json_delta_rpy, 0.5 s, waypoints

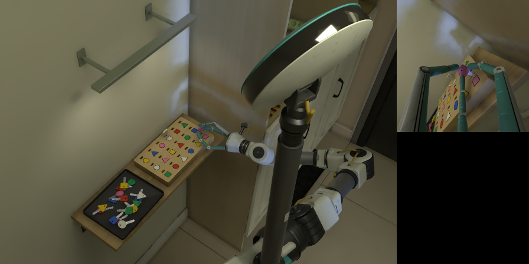R 680 -326 68, 95 26 -17, -16 -7 -98, 27, tips 0 -18 199, 18 10 199, -18 9 200. Base. Camera -318 538 1514, 51 -43 -74, -62 -78 3

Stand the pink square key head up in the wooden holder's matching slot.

{"arm": {"position": {"x": 0.3, "y": 1.3, "z": -6.9}, "rotation": {"roll": -1.7, "pitch": 5.5, "yaw": -0.1}, "grip": 0.07, "thumb": {"thumb_x": 0.0, "thumb_y": 0.1, "thumb_z": 0.0}, "index": {"index_x": -3.1, "index_y": -0.1, "index_z": -1.1}, "middle": {"middle_x": 3.8, "middle_y": -0.8, "middle_z": -0.9}}, "base": {"forward": 0.0, "left": -0.1, "turn_left": 0.0}}
